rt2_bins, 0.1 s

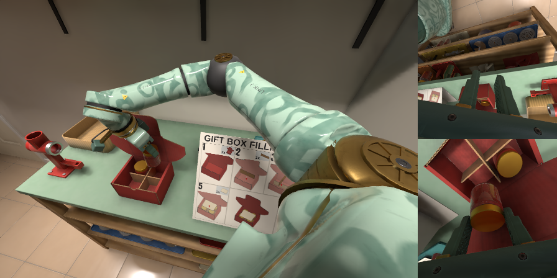R 535 -218 181, 3 -33 -94, 100 6 1, 50. L 521 255 237, 2 -39 -92, 100 0 2, 24. Base. Head -48 42. Camera 123 -62 581, 50 -55 -67, -74 -67 0

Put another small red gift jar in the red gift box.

0 128 128 127 128 128 128 162 128 128 128 128 128 128 199 128 128 128 128 128
